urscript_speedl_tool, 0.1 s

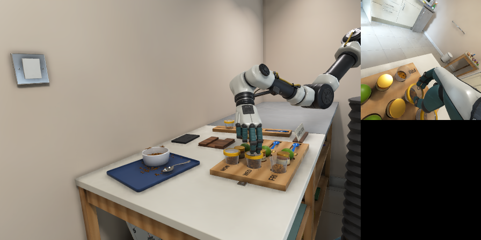R 217 235 688, 0 100 0, -13 1 -99, 27, tips 15 26 124, 24 68 125, 6 68 125, -10 40 66, -21 39 60. Base. Camera 316, -1 18 98, 100 7 0

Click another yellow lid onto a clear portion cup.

speedl(in_tool([0.000, -0.002, 0.029, 0.00, 0.00, 0.00]), a=5)
rq_move(182)
set_thumb([0.000, 0.000, 0.000])
set_index([0.000, 0.000, 0.000])
set_middle([0.000, 0.000, 0.000])
set_ring([0.000, 0.000, 0.000])
set_little([0.000, 0.000, 0.000])
set_base([0.000, 0.000, 0.00])
